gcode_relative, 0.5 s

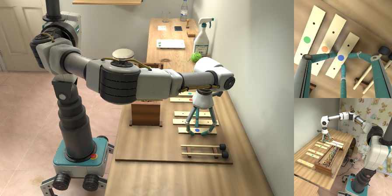R 627 -247 23, 0 1 -100, -1 -100 -1, 37, tips 0 -27 199, 19 14 198, -20 14 198. Base. Camera 433 -977 699, -2 82 -57, 100 3 0

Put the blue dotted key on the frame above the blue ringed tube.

G91 G1 X-3.5 Y7.7 Z51.2 A0.0 B0.0 C0.0 S22.0
M100 (index) 3.2 -3.5 0.8
M100 (middle) -2.3 -2.4 1.7
